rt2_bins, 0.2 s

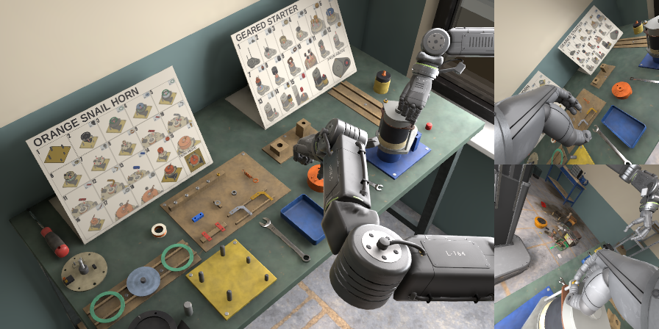R 528 -138 180, -3 5 -100, -36 93 5, 2, tips 14 28 90, 15 48 92, 6 37 63, -8 34 55, -18 33 50. L 532 238 272, 0 0 -100, -97 26 0, 37, tips 13 -14 105, 20 -64 105, 6 -64 106, -8 -34 55, -18 -32 50. Base. Camera 23 863 1164, 51 -43 -74, -66 -76 -1

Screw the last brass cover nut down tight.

0 128 128 128 128 128 128 255 131 146 116 132 114 114 128 128 126 128 128 127 129 128 126 128 128 128 128 128 128 139 128 128 128 128 128 128 128 128 128 128 128 128 128 128 128 128 128 128
